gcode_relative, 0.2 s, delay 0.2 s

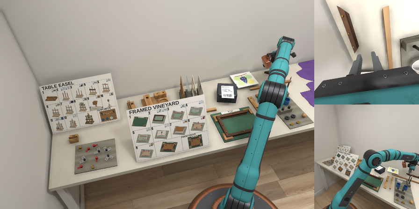R 800 -539 863, 18 1 -98, -98 0 -18, 28. Base. Camera -475 451 2008, 70 -10 -70, -20 -98 -6

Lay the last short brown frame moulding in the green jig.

G91 G1 X8.3 Y-10.1 Z-15.3
